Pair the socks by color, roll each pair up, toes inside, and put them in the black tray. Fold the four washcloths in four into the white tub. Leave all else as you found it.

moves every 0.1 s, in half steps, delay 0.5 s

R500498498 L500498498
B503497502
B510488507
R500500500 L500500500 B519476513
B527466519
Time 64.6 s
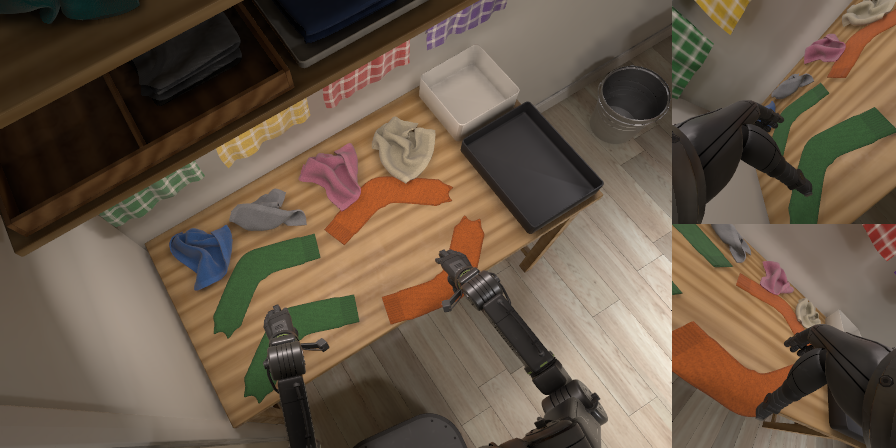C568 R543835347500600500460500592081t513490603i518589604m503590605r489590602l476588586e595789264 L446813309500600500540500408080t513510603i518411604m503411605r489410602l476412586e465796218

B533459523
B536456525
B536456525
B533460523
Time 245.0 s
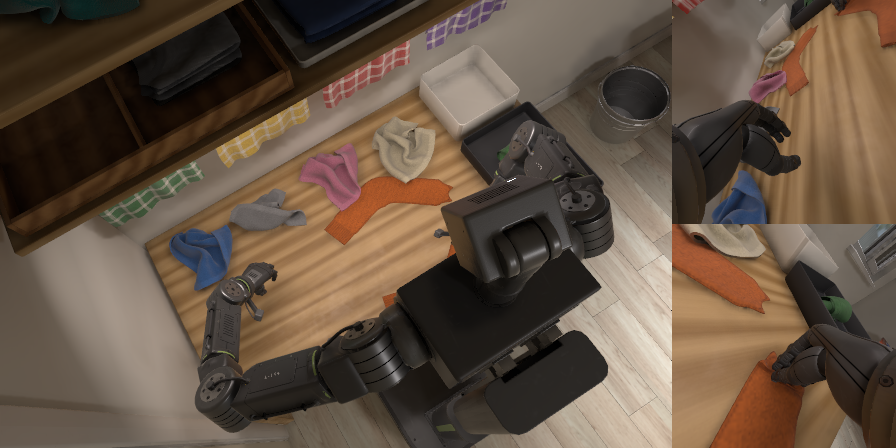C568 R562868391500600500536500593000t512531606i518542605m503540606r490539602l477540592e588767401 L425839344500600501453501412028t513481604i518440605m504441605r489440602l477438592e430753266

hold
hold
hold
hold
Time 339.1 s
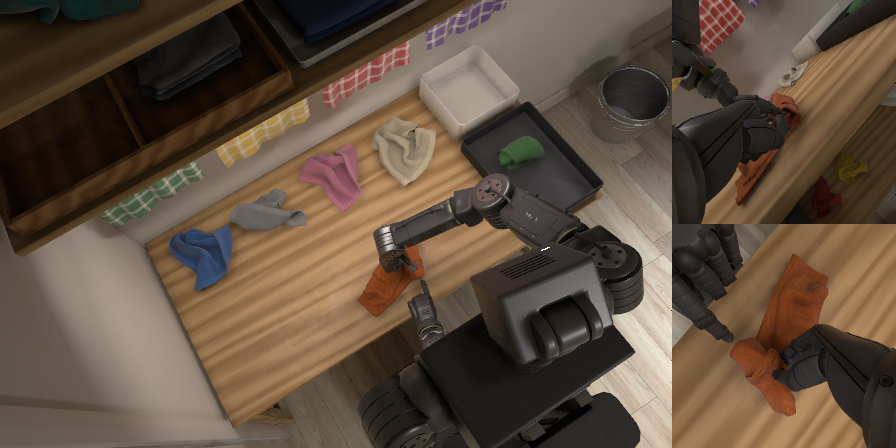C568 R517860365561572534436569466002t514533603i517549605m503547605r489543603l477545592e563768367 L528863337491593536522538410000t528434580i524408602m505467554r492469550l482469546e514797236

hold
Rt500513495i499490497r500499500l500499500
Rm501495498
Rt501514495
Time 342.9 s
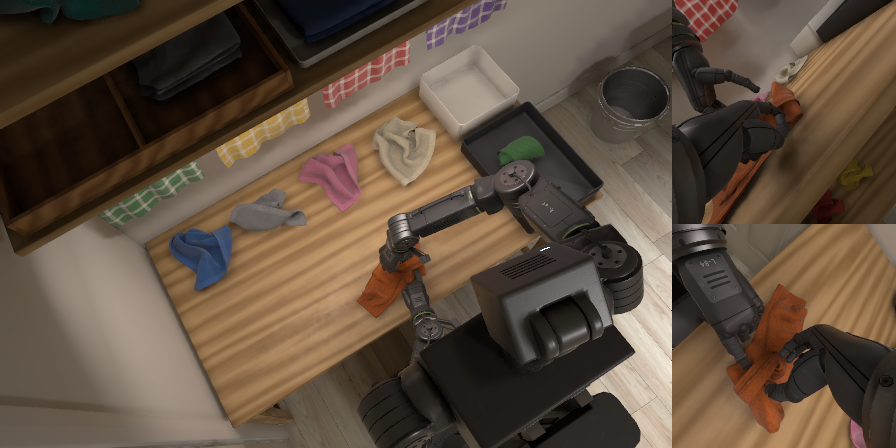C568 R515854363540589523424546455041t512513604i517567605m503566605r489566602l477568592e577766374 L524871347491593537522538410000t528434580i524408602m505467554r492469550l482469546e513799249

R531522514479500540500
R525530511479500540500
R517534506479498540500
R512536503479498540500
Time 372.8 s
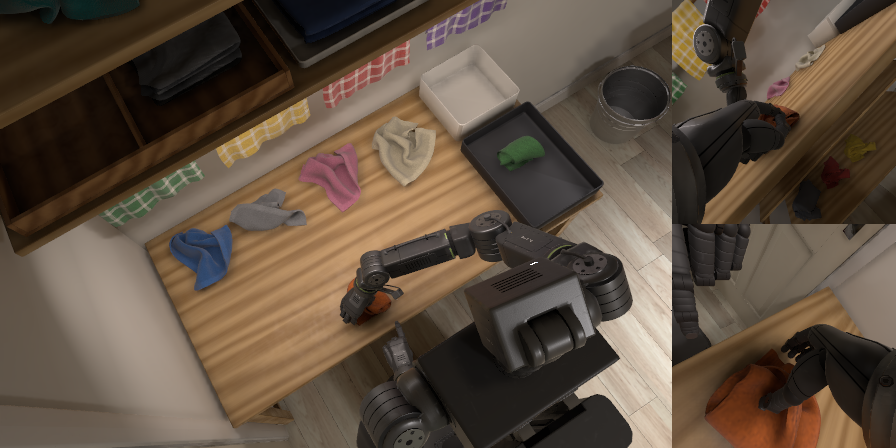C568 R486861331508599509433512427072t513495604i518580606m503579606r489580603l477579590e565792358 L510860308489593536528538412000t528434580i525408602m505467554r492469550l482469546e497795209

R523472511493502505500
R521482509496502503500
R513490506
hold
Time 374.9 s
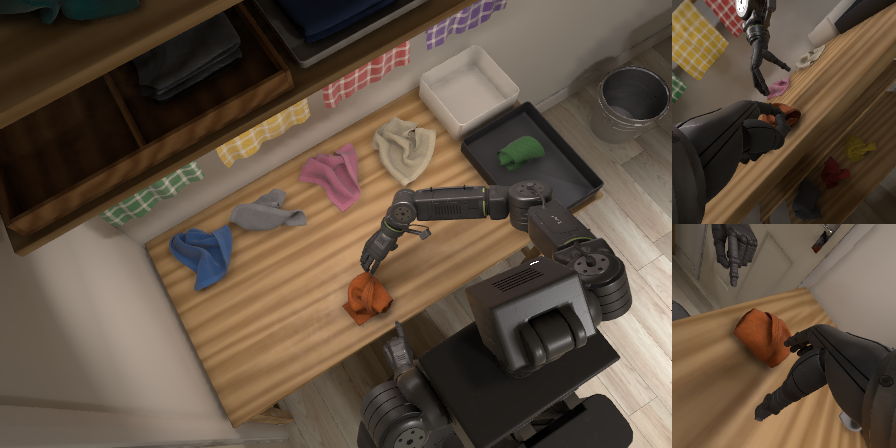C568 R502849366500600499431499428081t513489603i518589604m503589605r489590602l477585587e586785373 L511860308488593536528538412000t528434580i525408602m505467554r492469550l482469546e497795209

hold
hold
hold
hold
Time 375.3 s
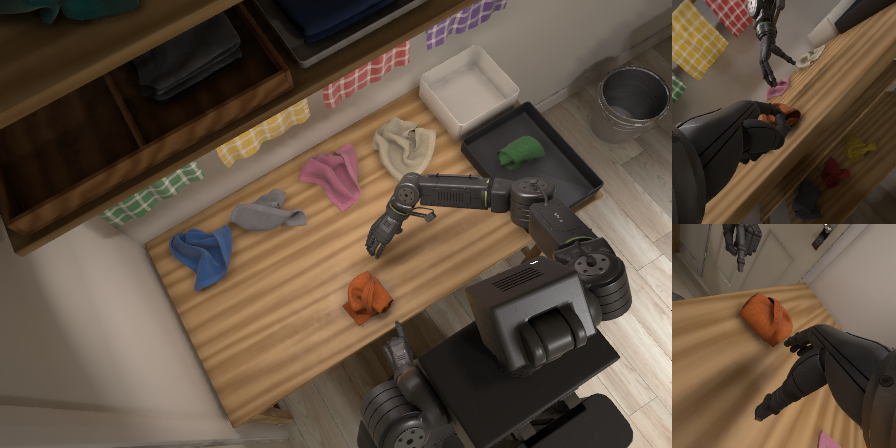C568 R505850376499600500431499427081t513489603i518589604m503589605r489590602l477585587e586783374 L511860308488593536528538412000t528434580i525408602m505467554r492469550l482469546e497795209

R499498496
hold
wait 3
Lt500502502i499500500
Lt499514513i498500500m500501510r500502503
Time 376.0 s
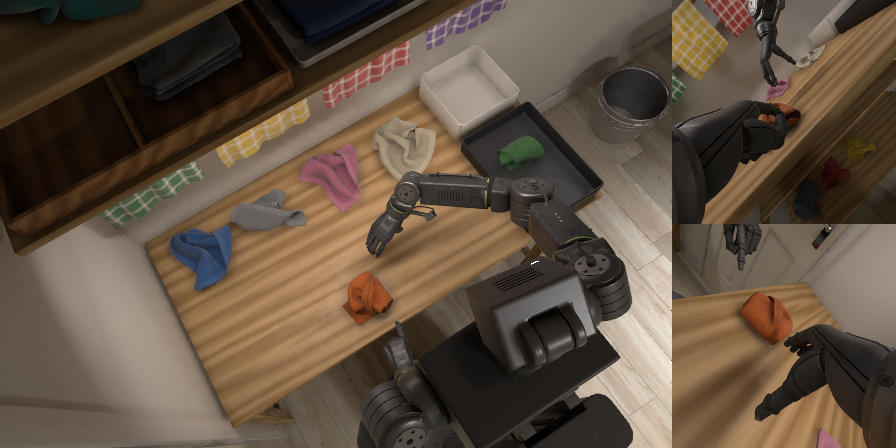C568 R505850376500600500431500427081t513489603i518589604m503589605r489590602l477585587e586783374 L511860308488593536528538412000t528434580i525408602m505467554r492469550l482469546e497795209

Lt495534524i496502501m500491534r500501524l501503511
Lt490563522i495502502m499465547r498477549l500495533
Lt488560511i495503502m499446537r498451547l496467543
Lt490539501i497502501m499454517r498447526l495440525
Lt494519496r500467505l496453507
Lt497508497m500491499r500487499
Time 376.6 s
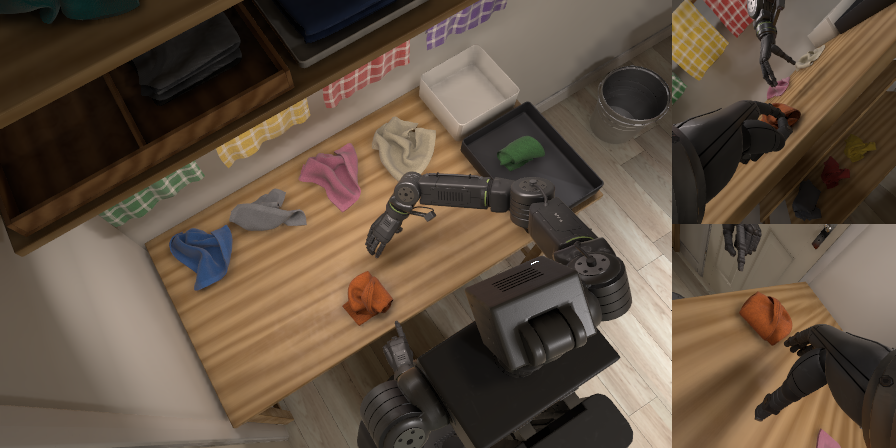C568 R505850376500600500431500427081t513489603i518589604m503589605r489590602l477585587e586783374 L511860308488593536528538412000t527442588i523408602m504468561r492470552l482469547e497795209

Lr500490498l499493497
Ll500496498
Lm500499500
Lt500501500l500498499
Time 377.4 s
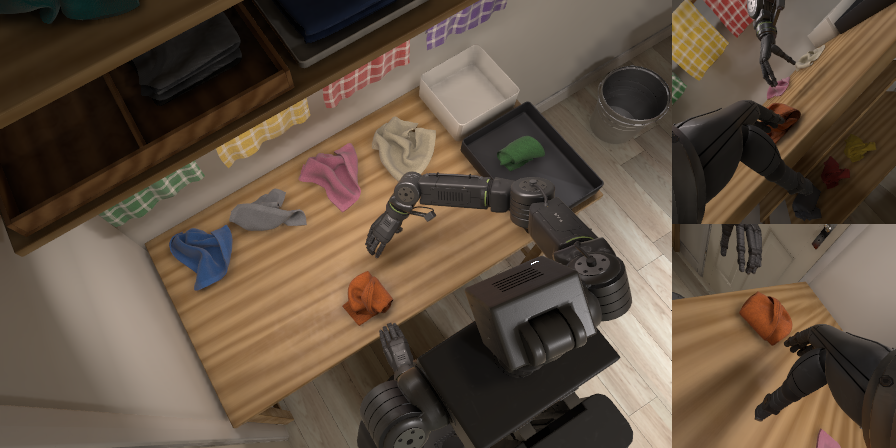C568 R505850376500600500431500427081t513489603i518589604m503589605r489590602l477585587e586783374 L511860308488593536528538412080t513510603i517413605m503411605r490410602l477413586e497795209

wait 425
Lt502498501i500497499
Lt521485503i501490496m500495499r500499500
Lt544460494i502481490m500483496r499491497l498498498
Lt547437478i504474482m500474491r498480491l496496497
Lt522427463i504477481m500470484r497476486l493489491
Lt490439465i503484485m500482489r497483488l492485486
Lt479464479i501494493m500490491r498491492l493487487
Lt489488492i501499499m500496495l496494493
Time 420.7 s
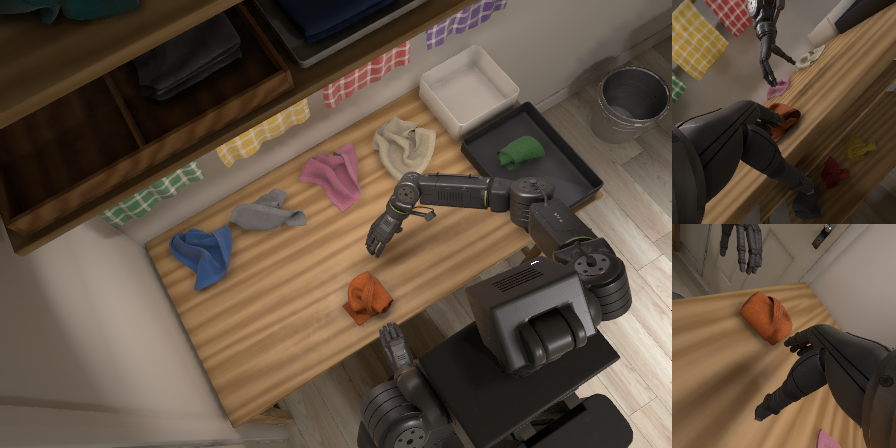C568 R505850376500600500431500427081t513489603i518589604m503589605r489590602l477585587e586783374 L511860308488593536528538412080t519507604i518409603m503409605r490410602l477412586e497795209

Lt496500502i501505506m500512509r500503503
Lt494507509i502512511m501558518r502533516l501513509
Lt488512513i502519515m501588491r504574504l507548512
Lt481516512i502516511m501572457r505579466l513568486
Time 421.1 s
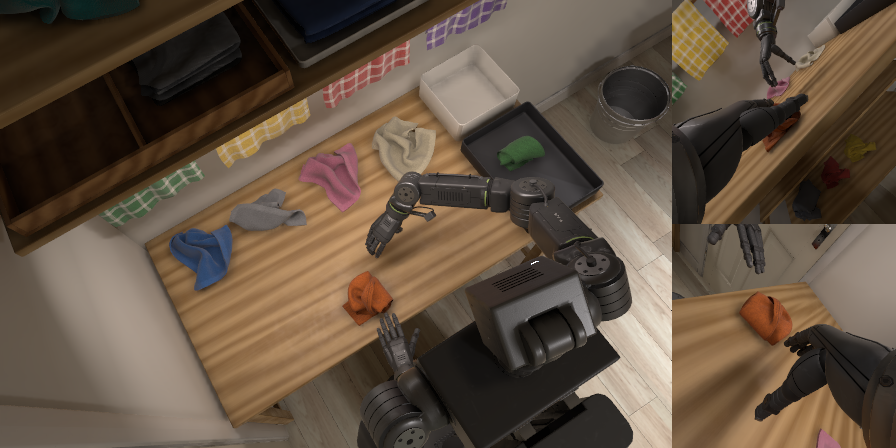C568 R505850376500600500431500427081t513489603i518589604m503589605r489590602l477585587e586783374 L511860308488593536528538412037t563428571i522381584m503376591r487385589l470404579e497795209

Lt485512507i501511507m501533451r504548451l512551462
Lt491506502i500509504r502513464l508520464
Lt496502500i499507503l503502483
Lt498502501m500500497r500500495l501500495
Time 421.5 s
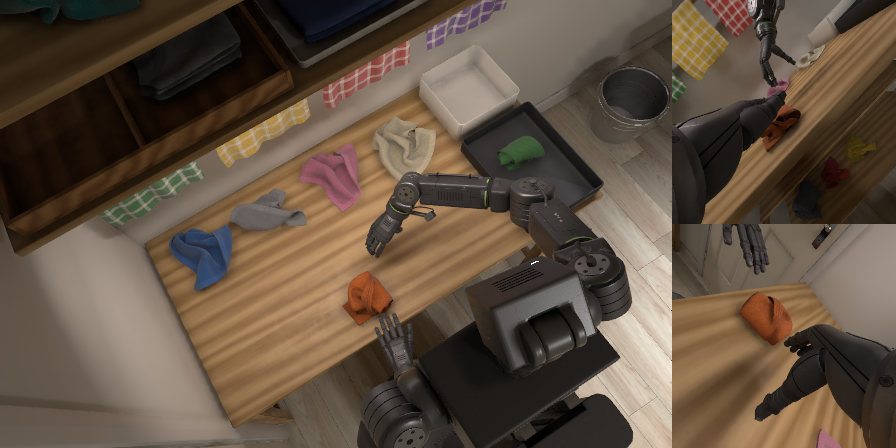C568 R505850376500600500431500427081t513489603i518589604m503589605r489590602l477585587e586783374 L511860308488593536528538412015t548417568i523385588m504395602r486392594l467402577e497795209

R499498496t499505501i500493501m500496500r500495500l500495502 L498500498r500499496l500499496
R493492489500502498500m500495500 L492500497500502500500t500502500
R484484480502504496500t500505501i500493501l500495502 L482500496500504500500r500499498e472496501
R474478469505506495500t500507501i500495500m500496500r500496500l499494502e485488508 L470500494500506500500
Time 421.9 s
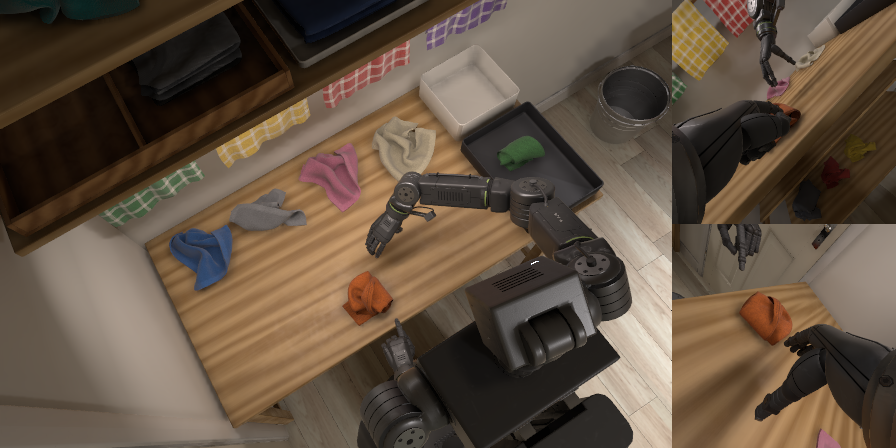C568 R505850376500600500431500427081t513489603i518589604m503589605r489590602l477585587e586783374 L511860308488593536528538412000t529432579i525403600m505466557r492469556l481469552e497795209

R465476461507506493500t500506500i500495500m500495500r500496500l499495501 L464500496498506500500
R459476457505508493500t500505500i500496500r500496500l499496500 L460500495498508500500
R459480455505508493500t500504500i500496500m500495500r500496500l500499499 L458500497500508500500
R458482452505508493500t500505500i500495500m500495500r500496500l499501499 L460502499500508500500
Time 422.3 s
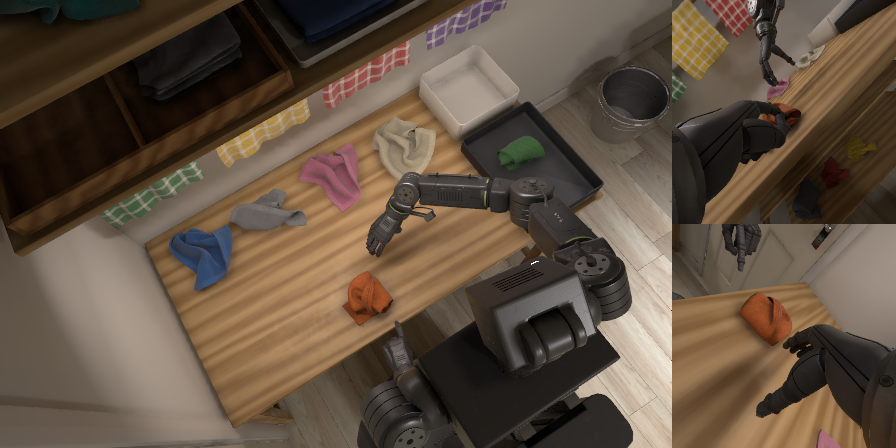C568 R505849375500600500431500428079t513493604i518583605m503586605r489586603l477579590e586783374 L510861308489593536528538412000t527434580i524407602m505466554r492469550l481468546e497795209

R460486453507508493500t500505500m500495500r500496500l499503498 L460502501500508500500
R458488450507508493500t500504500i500495500m500495500r500496500l499503498 L461504503500508500500
R458490450507508495500t500505500i500495500m500495500r500496500l499503498 L461506505500508500500
R458494452507508495500i500495500m500495500r500496500l499508498 L461508507498508500500
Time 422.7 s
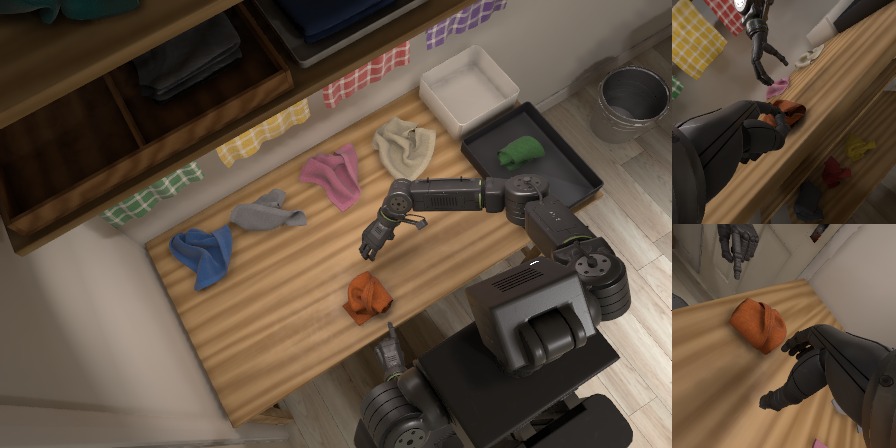C568 R499846370504600503428505430066t513500605i518577605m503581605r489581602l477569593e582781375 L504861307490593535525537410000t528435579i524407602m505466554r492468549l481468546e490794209

R460500453507508493500t500504500i500495500m500495500r500495500 L463510509498508500500
R460502453505508493500t500504500i500495500m500495500r500495500 L465512510498508500500
R460504451505508493500t500504500i500495500m500495500r500495500 L467516510500508502500
R460508451507510493500t500504500i500495500m500495500r500495500e447496473 L470520510500508500500
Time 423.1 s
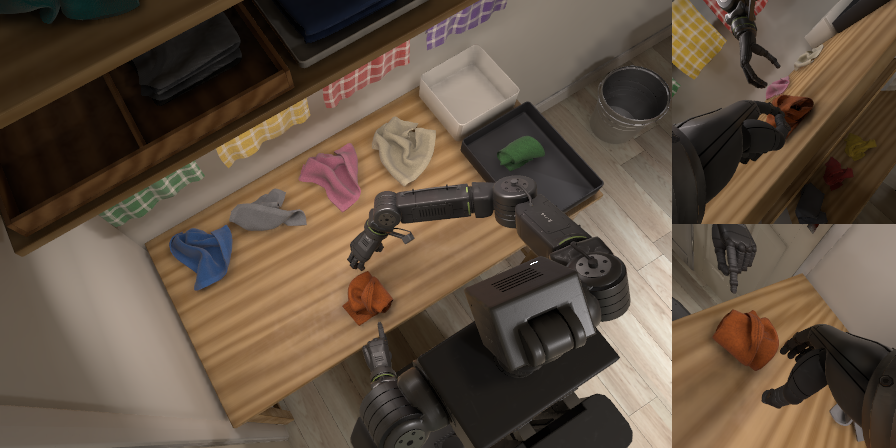C568 R492843361509599507426511434055t513505605i518571605m503575605r489576602l478568594e576781373 L497861307492593536520537409000t528435579i524407602m505466554r492468549l481468546e483792209

R460512453507508495500t500504500i500495500m500495500r500495500 L474526511500506500500
R462516453507508495500t500504500i500494500m500495500r500495500 L479530509500506500500
R463520455505508495500t500504500i500494500m500495500r500495500 L485532508
R467526456505506495500t500504500i500494500m500494500r500494500 L489532507
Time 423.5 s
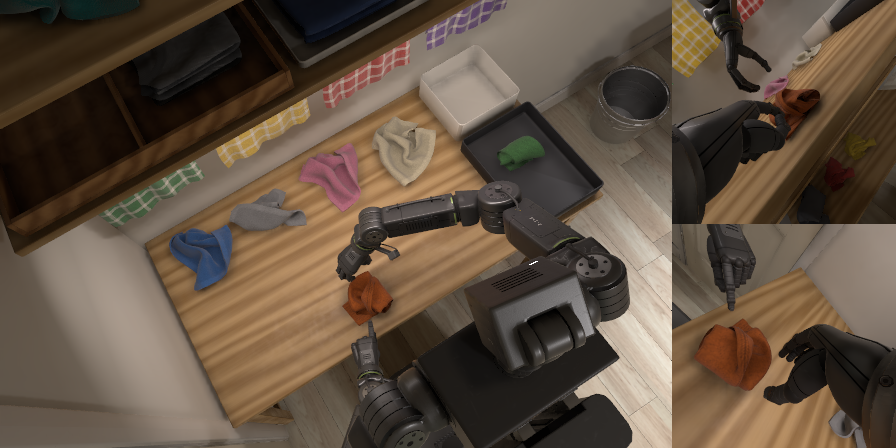C568 R484843353514599510423517438044t513510605i518565605m503568605r490571602l477575592e567781370 L490863309494593535516536408000t528435579i524407602m505466554r492468549l481468546e477791211

R469532458t500504500i500494500m500494500r500494500 L496530503
R474540463t500504500i500494500m500494500r500494500 L498524502e521516509
R480546467t500504500i500494500m500494500r500494500 L500518500e515510506
R487552474t500504500i500494500m500494500r500494500 Le507506505
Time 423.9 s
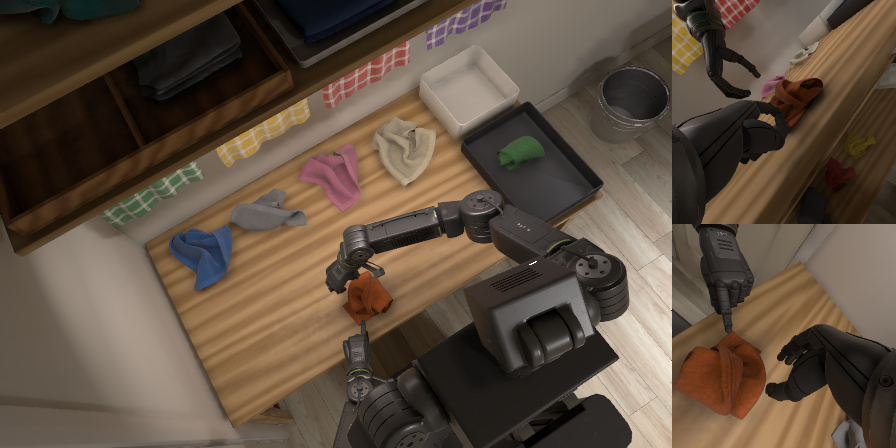C568 R478845346518598512421522443034t513514605i518559605m503563605r490565602l476576592e558781364 L486867310496593536512536407000t528435579i524407602m505466554r492468549l481468546e477792214

R494554481t500505500i500494500m500494500r500494500
R501552490t500505500i500494500m500494500r500494500
R506548497t500505500m500494500r500494500
R508536501t500505500m500495499r500494500
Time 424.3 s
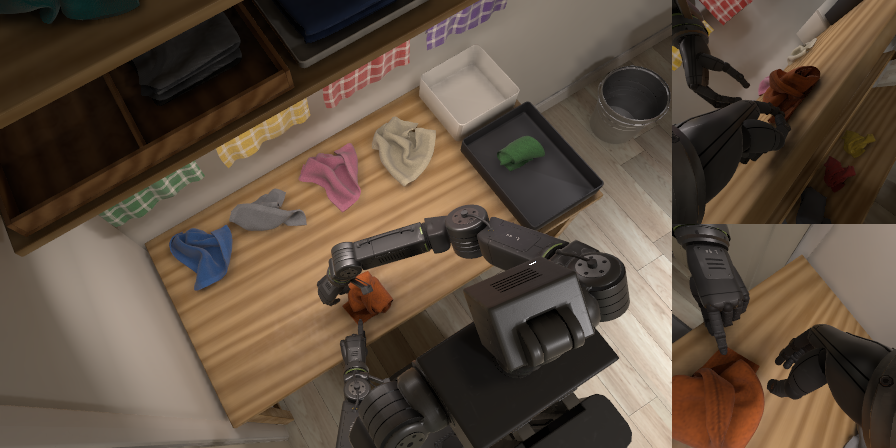C568 R472851337522597514420526446021t513519605i518551606m503555606r490557602l476576592e550782356 L483873312496593536511536407000t528435579i524407602m505466554r492468549l481468546e482796215

R510526501t500505500r500494499 Li500501501
Rt500505500m500498500
Rt500505500
Rt500506499
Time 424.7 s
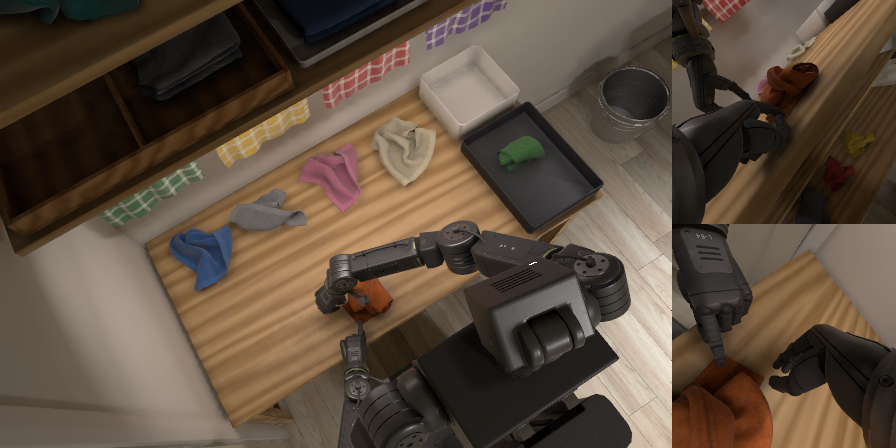C568 R470860334522597514420526446008t513525605i518544606m503547606r490550603l476576592e546785348 L483874312496593536511536407000t528435579i524407602m505466554r492468549l481468546e483797216

hold
Rt501508497i500497499m500498499 Li500501500
Rt500505498i500498499m500499499
hold
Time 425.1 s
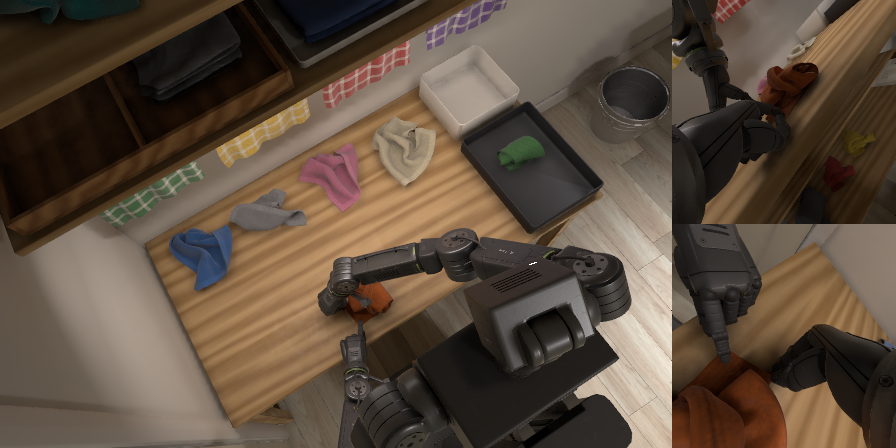C568 R471866334521597514420526446000t513529605i518540605m503542605r490543602l476576592e546786345 L483874312496593536511536407000t528435579i524407602m505466554r492468549l481468546e483797216

R504498500i499498499 Li500502500
R504498502
hold
hold
hold
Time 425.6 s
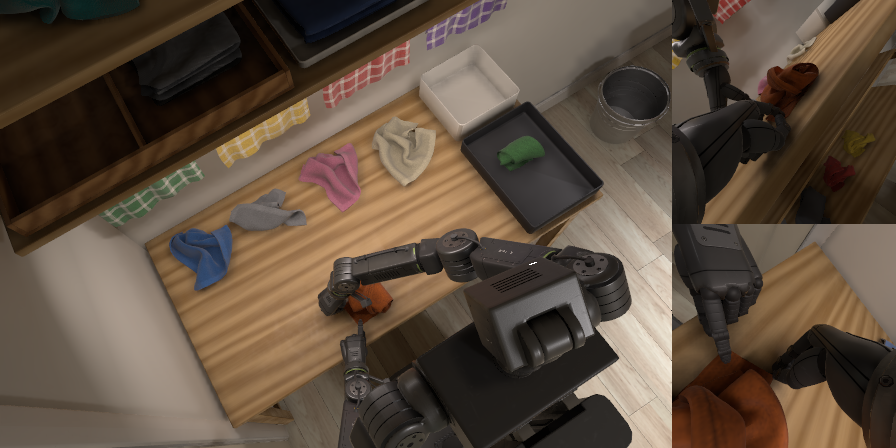C568 R471866334521597514420526446000t512533604i518541605m503541605r490542602l476576592e546786345 L483874312496593536511536407000t528435579i524407602m505466554r492468549l481468546e483797216

R519496508
R534492516 Li500500501
R547488526t501504499
R551486528t501505499i500497499m500499500r500497500 Li499501501
R549484528t503516494i499491496m501496498r500496500l501499500e548498550
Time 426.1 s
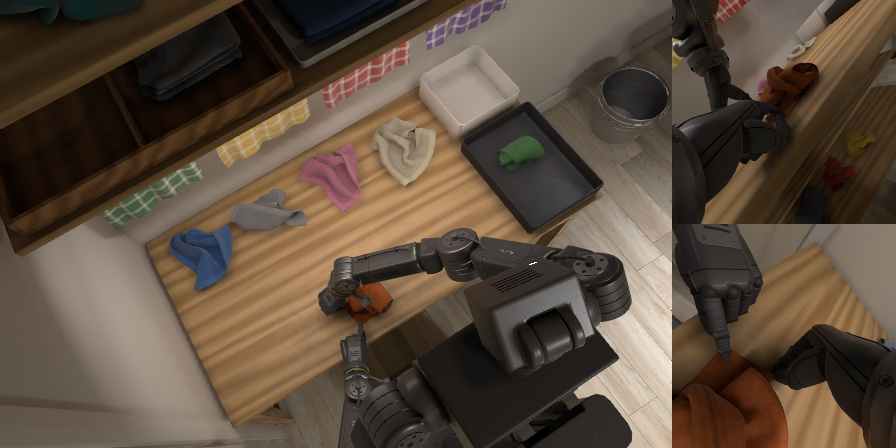C568 R471866334521597514420526446000t512533604i517540605m503541605r490542602l476576592e546786345 L483874312496593536511536407000t528435579i524408602m505466554r492468549l481468546e483797216

R547482526t504528486i498485492m501493496
R547480526t506532481i498482490m501492495l500498501 L502500498i500501500
R547480526t506531482
R547478526t506527484
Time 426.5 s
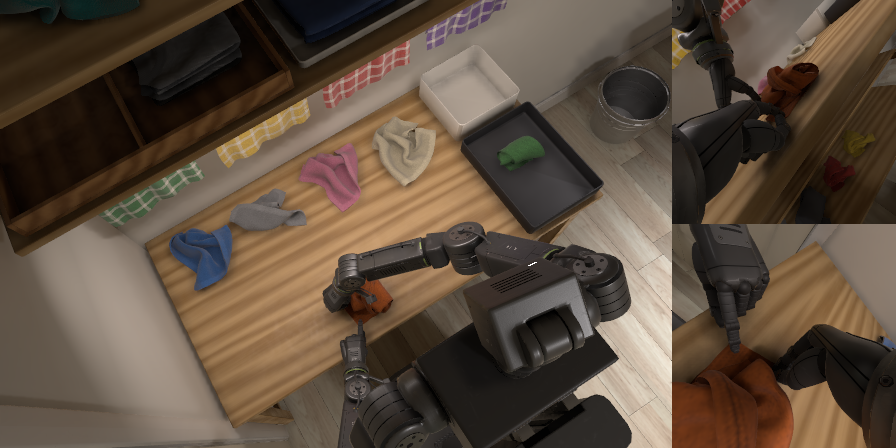C568 R475865337521597514420526446000t512533604i517540605m503541605r490542602l476576592e551788350 L483874312496593536511536407000t528435579i524407602m505466554r492468549l481468546e483797216

R547478526
R547478526m503491496
R547480528
R547480528
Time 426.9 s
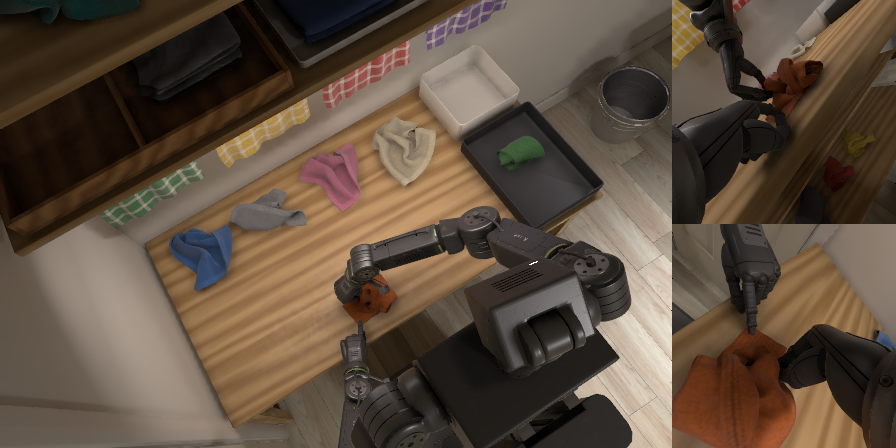C568 R483862342521597514420525446000t511537603i518538604m503540604r490538602l477574592e560787359 L483874312496593536511536407000t528435579i524408602m505466554r492468549l481468546e483797215

R547482528t506524485
R547484528
R547486526 Li501501500
R545492526e540486521
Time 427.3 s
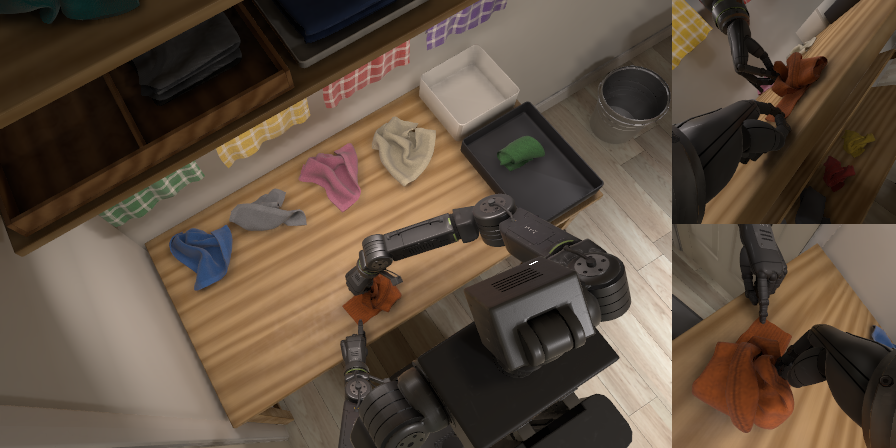C568 R491859347521597514420525446000t511541601i518537604m502540605r490538602l476573592e568786366 L483874312496593536511536407000t528435579i524408602m505466554r492468549l481468546e483797215

R541498523m503491495
R547504528
R552508533
R560512538
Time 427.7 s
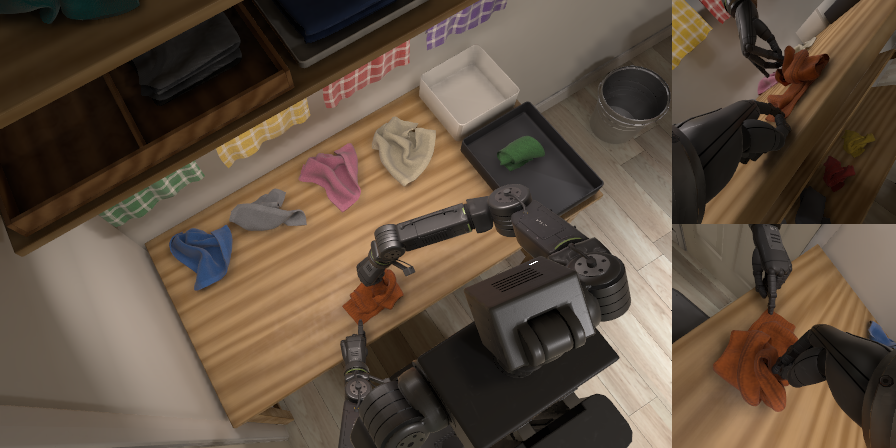C568 R498855352521597514420525446000t511541601i518537604m502540605r490538602l476573592e577785371 L483874312496593536511536407000t528435579i524408602m505466554r492468549l481468546e483797215

R562518538
R560522538 Li499501501
R558526535
R552528535
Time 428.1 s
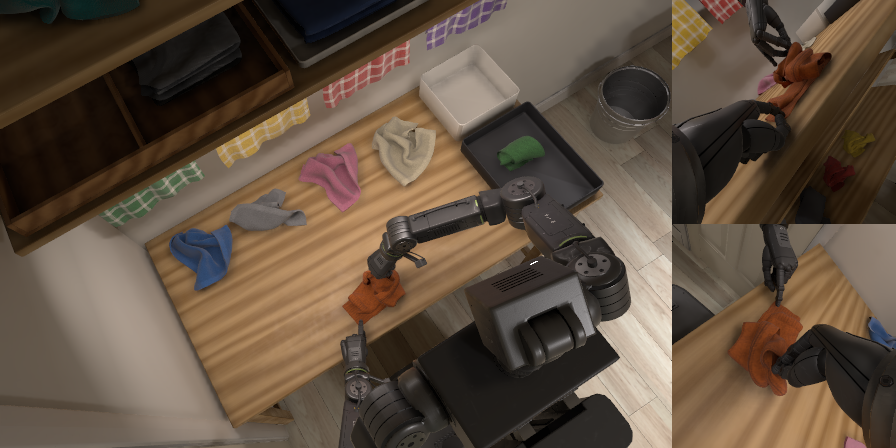C568 R506855357521597514420525446000t511541601i518537604m502540605r490538602l476573592e584783374 L483874312496593536511536407000t528435579i525408602m505466554r492468549l481468546e483797215

R549528530t503508497i499497498m502498498r500504500l501501500
R537522525t502503499i500499500m502499499l501502499
R530518518t502505497i500498499
Rt501497500i501501500m500499499r500502501
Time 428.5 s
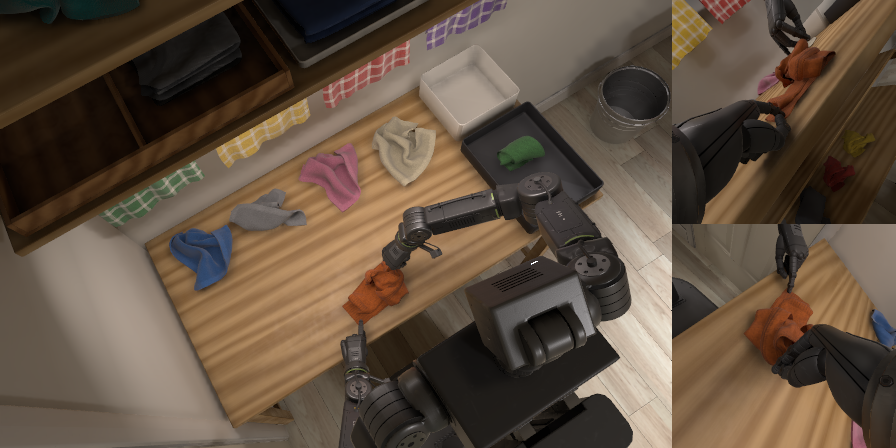C568 R516858364521597514420525446000t511541601i518537604m502540605r490538602l476573592e593782376 L483874312496593536511536407000t528435579i524408602m505466554r492468549l481468546e483797215

Rt500497500
R502500500i500501500
Rm500500501 Li500500499
hold
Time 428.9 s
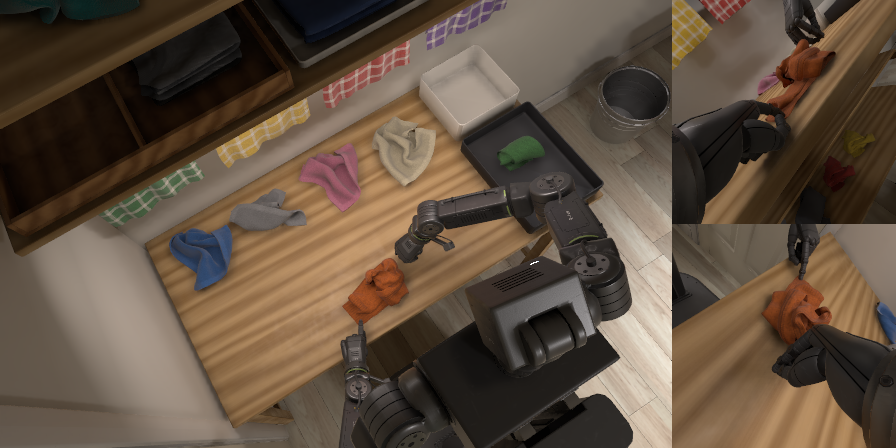C568 R523862369521597514420525446000t511541602i518539604m502541605r490539601l477574592e599782376 L484874312496593536511536407000t528435579i524408602m505466554r492468549l481468546e483797215

hold
Ri501500500 Li500500501
Rt500498500m500500499 L500500498i500500501
R500500498
Rt499498500i500501501
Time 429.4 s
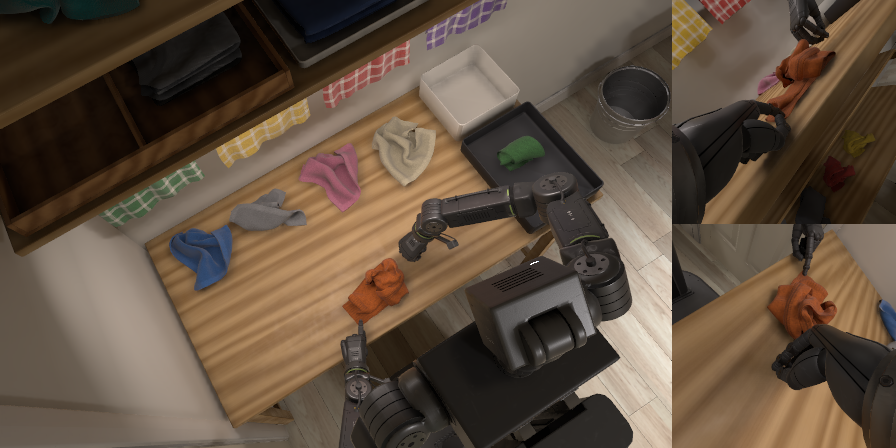C568 R526864371521597514420525446000t511539601i519541605m503541605r490542602l477573592e600782375 L483874312496593536511536407000t528435579i524408602m505466554r492468549l481468546e483797215

L500500498
Li500501500
Ri500499500
hold
R500490498i499499500 L500498500i500501500
R499478496 L500492500
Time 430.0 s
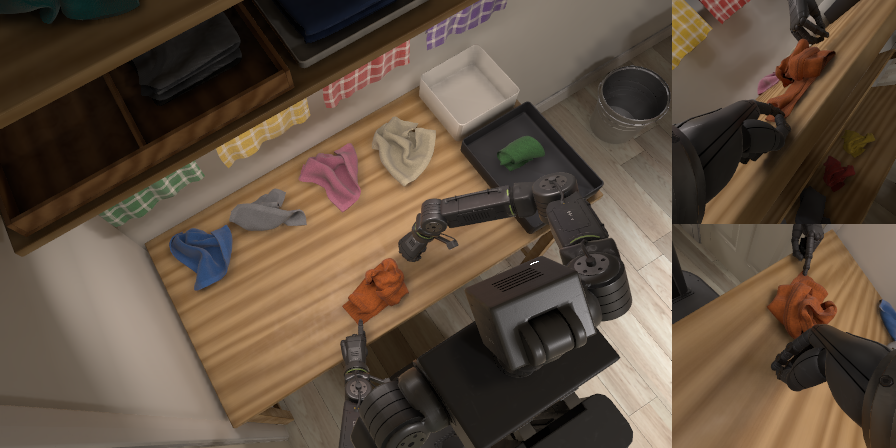C568 R526864371521597514420525446000t511538601i520541605m503541605r490542602l477573592e600782375 L483874312496593536511536407000t528435579i524407602m505466554r492468549l481468546e483797215

R491460493 L502484502
R481448488i500499500 L503476504
R470442480e486478516 L505474509
R459444475500498502500 L504474515
R451450470 L506480519
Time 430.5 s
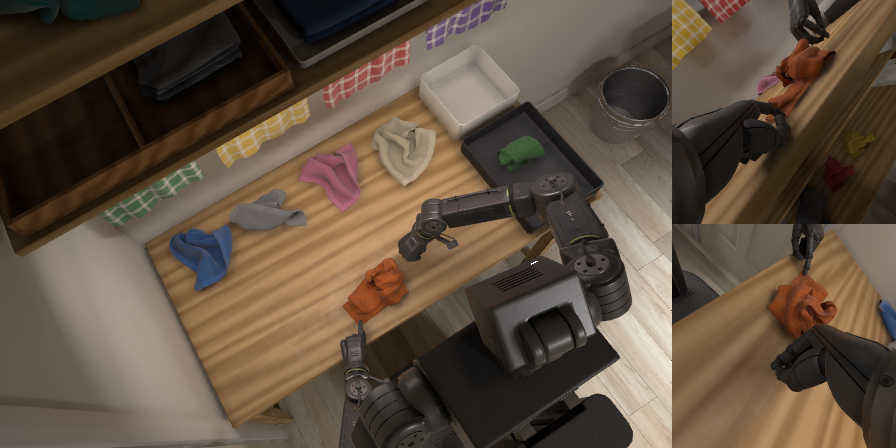C568 R526864371521597514420525446000t511538601i520542606m503541605r490542602l477573592e600782375 L483874312496593536511536407000t528435579i524407602m505466554r492468549l481468546e483797215

R446456467498498502500 L507488523
R442466463 L509498525
R440472460498498502500 L509508525
R438480460 L508516519
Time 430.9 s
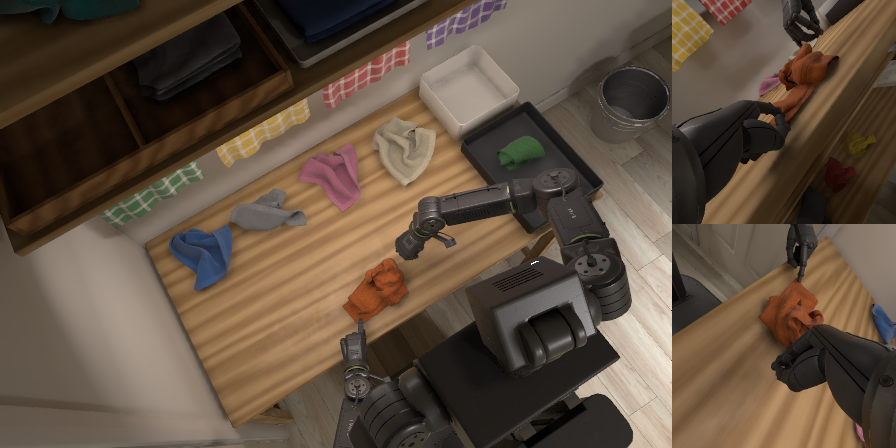C568 R523856369521597514420525446000t511537601i520542605m503541605r490542602l477574592e599780377 L484871313496593536511536407000t528435579i524408602m505466554r492468549l481468546e478795216

R439486458i499499499 L504522513
R439492458500498502500 L505520507
R437498458 L502518502
R437504458 L502512500
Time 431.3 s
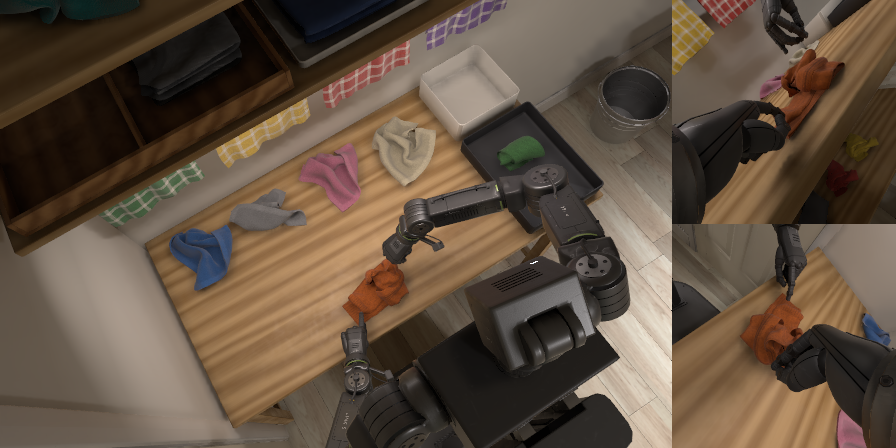C568 R514848363520597514420524445000t511537601i520541605m503541605r490542602l477574592e593778378 L484868317496593536511536407000t528435579i524408602m505466554r492468549l481468546e474795219

R439512458500498502500i500498500
R442522461
R446532461500498504500 Li500499500
R454544466i499498499
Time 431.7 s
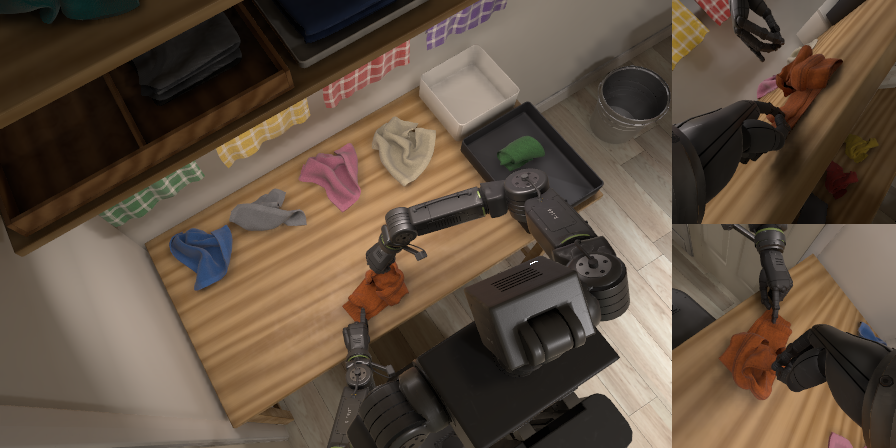C568 R503846356520597513421524444000t511537601i519541605m503541605r490542602l477574592e582780376 L485872320496593536511536407000t528435579i524408602m505466554r492468549l481468546e476798222

R463554471t499500501
R476560479500498502500e465518461
R489562489e476518467
R500556496e487516474 Li500501501
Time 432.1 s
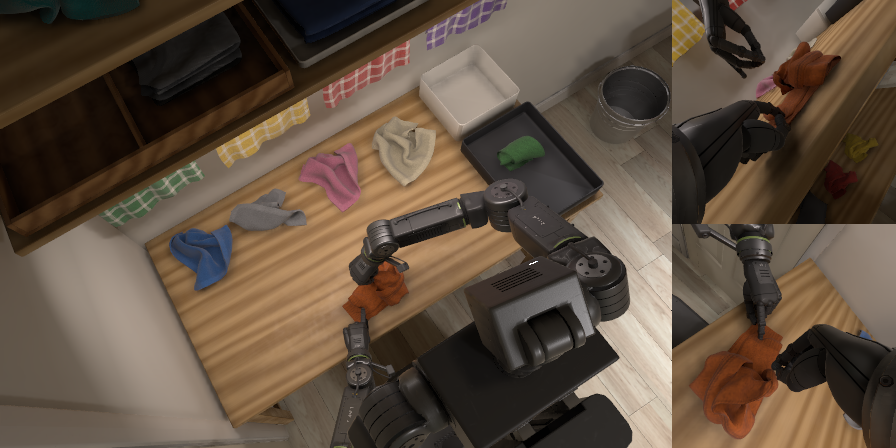C568 R492848349519597513421523443000t511537601i520542605m503541605r490542602l477574592e571782371 L485873320496593536511536407000t528435579i524408602m505466554r492468549l481468546e478799222

R506544501500500504500
R515528506
R529514514 Li500501500
R538504521500500500500t501510495i498489495m501494498r500496500l500501500
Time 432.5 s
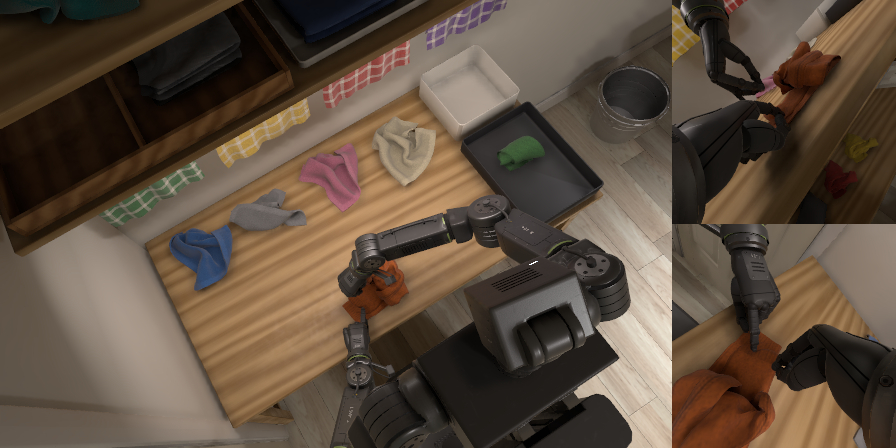C568 R484857344518598513421522442000t511538602i519542605m503541605r490542602l477574592e563786363 L485873320496593536511536407000t528435579i524407602m505466554r492468549l481468546e478799222

R543500526t503521489i497482492m501491496l500501500
R537498523t504525485i495482491m502490495l500499500 Li500501500
Rt504522487l500499500
Ri498486492
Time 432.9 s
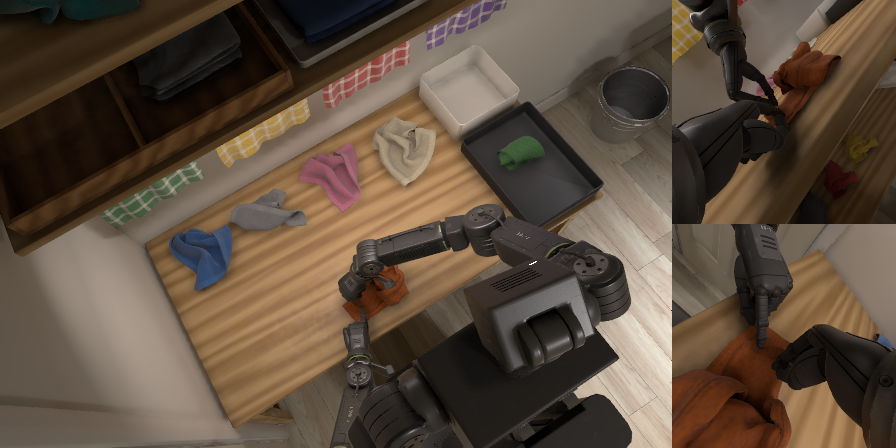C568 R485865343517598513422521442000t511538602i519542605m503541605r490542602l477574592e562788360 L485873320496593536511536407000t528435579i524407602m505466554r492468549l481468546e478799222

R504500500i498486492l500499500
hold
Rt506520489
Rl500499500
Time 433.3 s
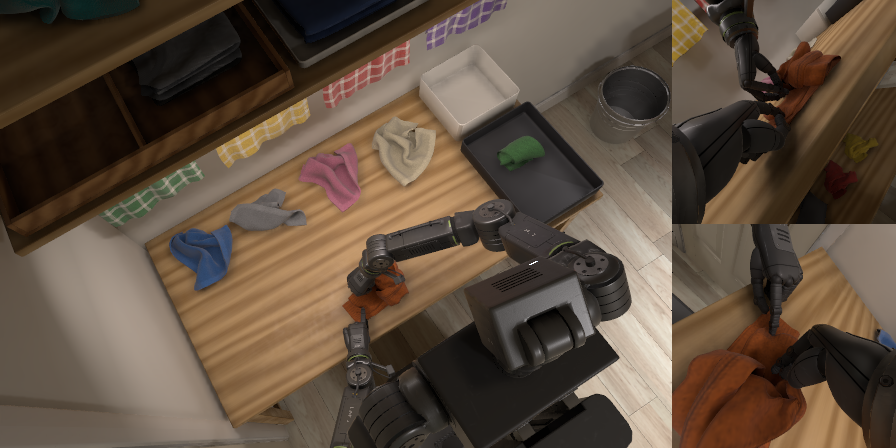C568 R491866348517598513421521442000t511544600i518536603m502540605r490538602l477574592e568789363 L485873320496593536511536407000t528435579i524408602m505466554r492468549l481468546e478799222

hold
R504498500t506519488 L502498500
hold
Rt506519488l500499500
